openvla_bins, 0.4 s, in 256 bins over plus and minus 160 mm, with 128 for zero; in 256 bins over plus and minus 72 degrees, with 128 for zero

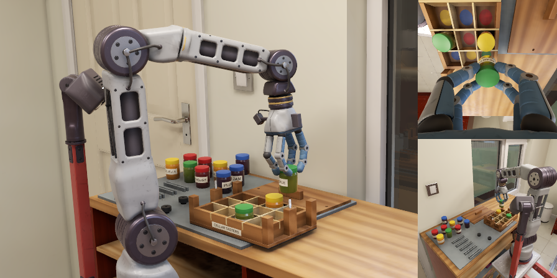R 192 71 1652, 12 98 14, 72 -19 67, 24, tips 19 -20 146, 18 20 146, -18 20 146, -18 -19 146. Base. Camera 601, -5 -97 -22

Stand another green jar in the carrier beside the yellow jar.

129 135 126 128 129 128 18 128 128 128 128 128 128 128 128 128 128 128 128 128 128 128
